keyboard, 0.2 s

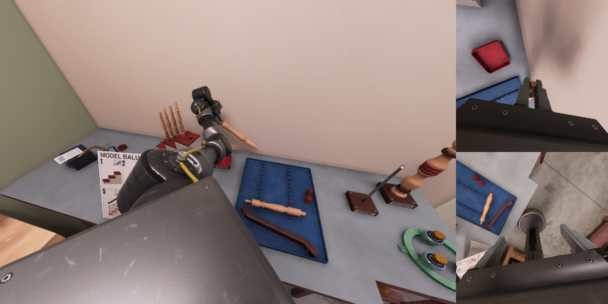R 395 194 20, 0 100 0, 50 0 -87, 110. L -49 482 801, 39 88 27, 54 -45 71, 11. Base. Head 60 42. Camera 759, 0 67 74, 100 0 0

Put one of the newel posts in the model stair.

L> a34 r31 w15 i4 e2 j4 x11
